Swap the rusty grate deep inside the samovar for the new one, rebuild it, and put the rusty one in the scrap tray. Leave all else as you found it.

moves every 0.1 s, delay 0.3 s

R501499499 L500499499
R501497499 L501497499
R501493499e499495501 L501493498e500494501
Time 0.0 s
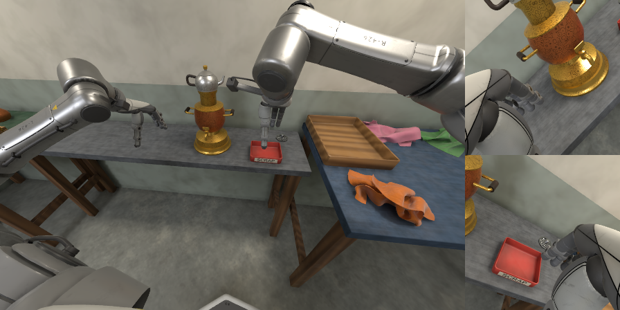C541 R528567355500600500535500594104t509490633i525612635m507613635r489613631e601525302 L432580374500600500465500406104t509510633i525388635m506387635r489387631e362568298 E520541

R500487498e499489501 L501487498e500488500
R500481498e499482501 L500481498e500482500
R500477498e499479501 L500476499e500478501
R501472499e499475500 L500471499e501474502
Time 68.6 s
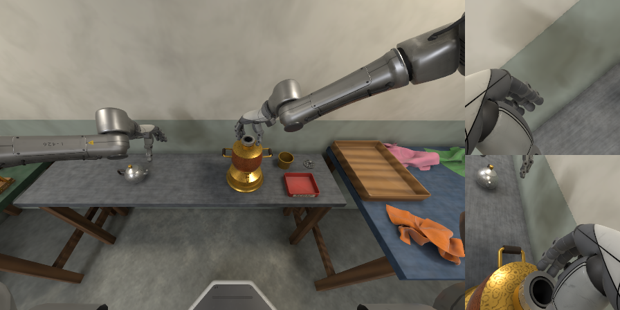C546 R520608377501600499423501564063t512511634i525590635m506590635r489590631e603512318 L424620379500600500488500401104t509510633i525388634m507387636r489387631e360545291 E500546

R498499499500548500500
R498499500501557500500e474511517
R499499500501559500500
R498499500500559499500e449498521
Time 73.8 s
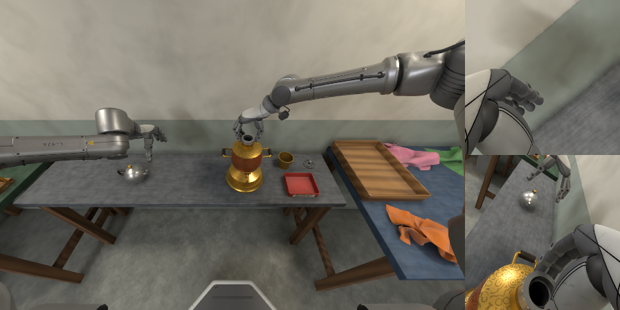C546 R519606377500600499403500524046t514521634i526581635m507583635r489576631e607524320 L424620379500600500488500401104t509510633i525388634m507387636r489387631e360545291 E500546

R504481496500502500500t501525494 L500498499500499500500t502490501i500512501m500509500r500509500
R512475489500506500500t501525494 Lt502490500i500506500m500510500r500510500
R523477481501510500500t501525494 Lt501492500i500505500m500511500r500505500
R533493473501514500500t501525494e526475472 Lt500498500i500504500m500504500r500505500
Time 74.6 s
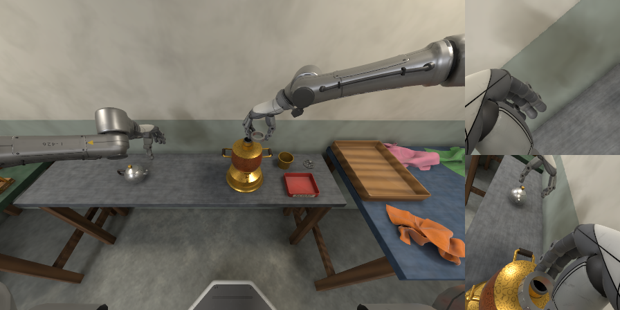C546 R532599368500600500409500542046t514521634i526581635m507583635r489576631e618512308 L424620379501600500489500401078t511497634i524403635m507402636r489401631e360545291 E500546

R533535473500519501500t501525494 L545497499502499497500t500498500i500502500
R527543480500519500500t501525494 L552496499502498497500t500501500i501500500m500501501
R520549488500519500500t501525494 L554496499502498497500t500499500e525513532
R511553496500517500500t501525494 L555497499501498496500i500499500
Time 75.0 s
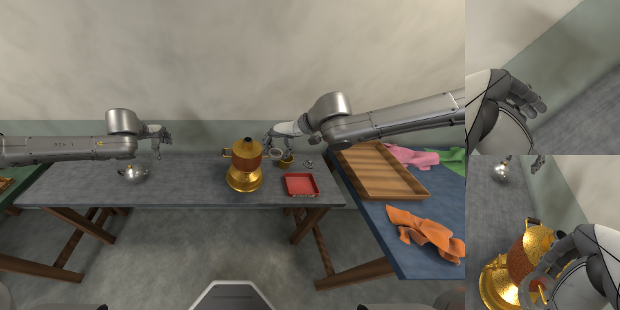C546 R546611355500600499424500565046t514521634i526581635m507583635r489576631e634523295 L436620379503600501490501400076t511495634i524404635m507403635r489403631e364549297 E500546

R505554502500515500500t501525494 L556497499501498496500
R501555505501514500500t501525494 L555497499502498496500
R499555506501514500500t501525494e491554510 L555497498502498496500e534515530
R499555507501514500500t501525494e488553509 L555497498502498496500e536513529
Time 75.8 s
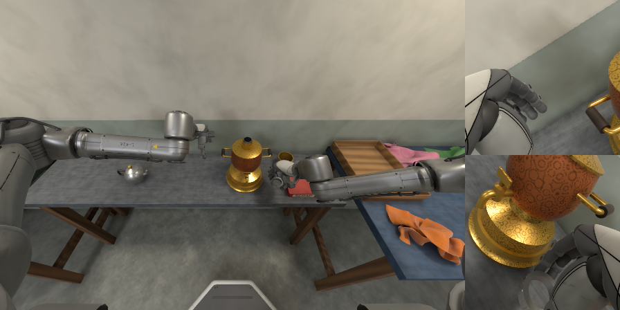C546 R552655355500600499460501591046t514521634i526581635m507583635r489576631e635566297 L482618378514599506497506400075t511494634i525403636m507403636r489403631e389561321 E500546

R499515500t501525494 L521497498
R499506500t501525494 L509498499
Rt501525494 L502499499
Rt501525494
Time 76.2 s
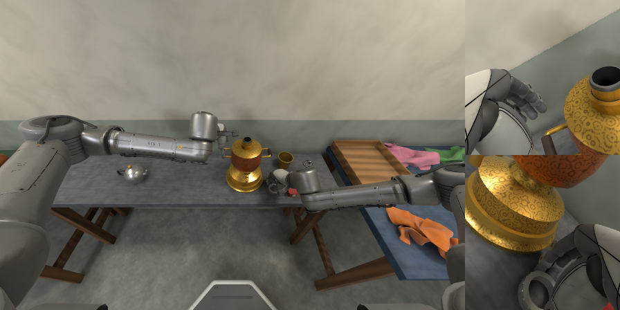C546 R552666356499600499467500594046t514521634i526581635m507583635r489576631e632576297 L496617377516598507499507400075t511494634i525403636m507403636r489403631e399564326 E500546

Rt501525494
Rt501525494
R499499499t501525494
Rt501525494
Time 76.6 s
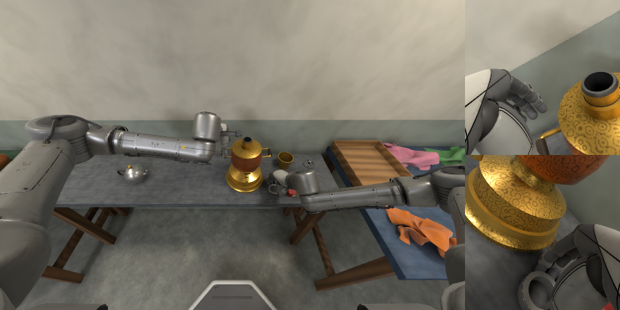C546 R552667356499600500467500594046t514520634i526581635m507583635r489576631e632577297 L497617377517598507499508400075t511494634i525403636m507403636r489403631e401564328 E500546

Rt501525494
Rt501525494
Rt501525494
Rt501525494
Rt501525494
Rt501525494
Rt501525494
Rt501515497i499491498m500494499
Rt500503500i500498500m500499500
R500500499t500499500i500501500m500501500r500501500
hold
Ri500501500m500502500r500502500
Rt500500499i500501500r500502500
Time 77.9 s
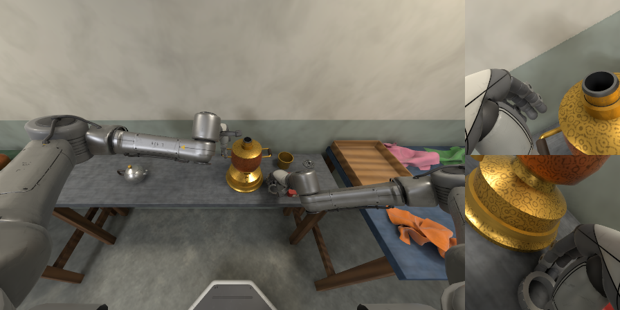C546 R552667356499600500467500594048t513519634i526581635m507583635r489576631e632577297 L497617377517598507499508400075t511494634i525403636m507403636r489403631e401564328 E500546

R500497499t500497500i500505500m500505500r500504500
R500490499t499492500i499509500m500509500r500511500
R499479497500501500500t498490500i499511500m500512500r500515500
R499466493500503501500t498490500i499510500m500510500r500515500
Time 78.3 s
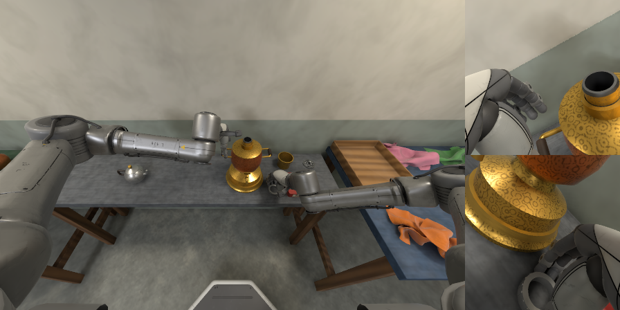C546 R552667356499600500467500594050t513518634i526582635m507584635r489578631e632577297 L497617377517598507499508400075t511494634i525403636m507403636r489403631e401564328 E500546

R500457489500504502500m500505500
R500450487501505503500m500501500e512470494
R500447486501505503500m500499500e510466495
R499446488500506503500
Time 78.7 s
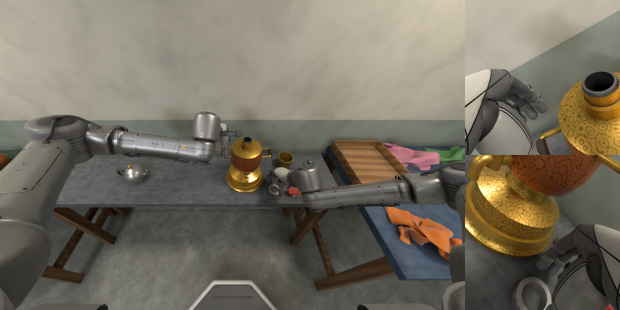C546 R552657354498600500469499595073t511507634i525595636m507597635r489595631e635570295 L497617377517598507499508400075t511494634i525403636m507403636r489403631e401564327 E500546

R497447492500506503500m500499500
R494447502500507503500
R491450513501507504500
R487457526501508504500e489478516
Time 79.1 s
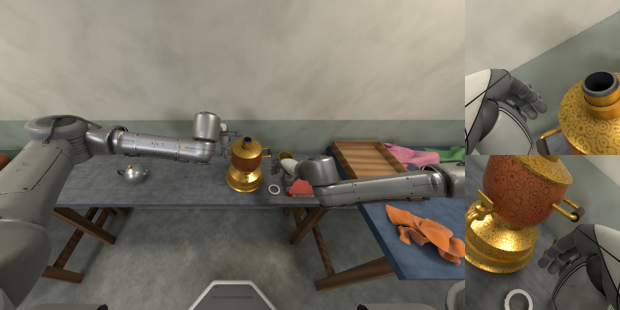C546 R552636350494600502477497597076t511505634i525597636m507597635r489597631e640557292 L497617377517598507499508400075t511494634i525403636m507403636r489403631e401564328 E500546

R484465535501508504500e483483523 Le500500500
R481472542501508504500e479489527
R481482543501508504500e478499527
R483496540502507503500e478508526
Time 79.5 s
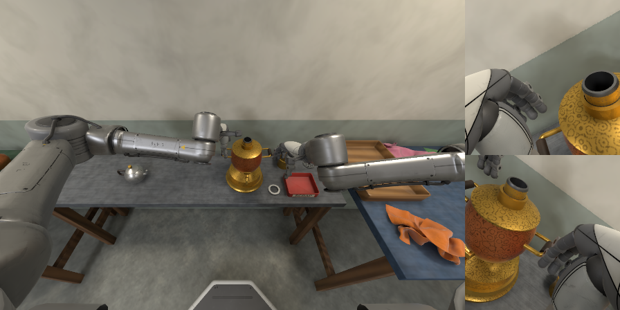C546 R548618357489599504488495599076t511505634i525597636m507597635r489597631e636548297 L497617377517598507499508400075t511494634i525403636m507403636r489403631e401564328 E500546

R487509531502505503500e481515521
R493517517
R498516505501501501500
R500509499501501500500
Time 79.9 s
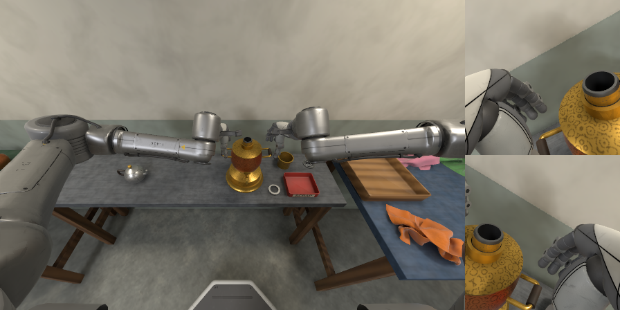C546 R541612374484598506499493600076t511505634i525597636m507597635r489597631e628549307 L497617377517598507499508400075t511494634i525403636m507403636r489403631e401564327 E500546

hold
hold
hold
hold
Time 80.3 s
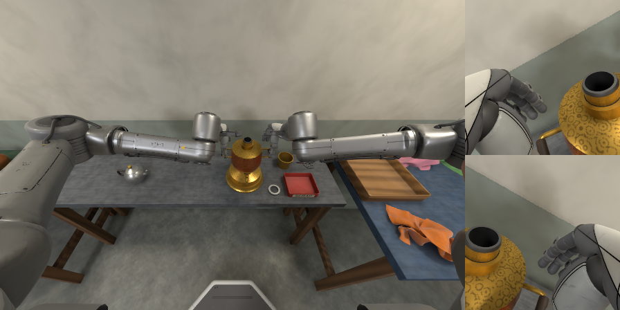C546 R540618377483598507501493600076t511505634i525597636m507597635r489597631e627553308 L497617377517598507499508400075t511494634i525403636m507403636r489403631e401564327 E500546

hold
R499499499
R498499499
hold
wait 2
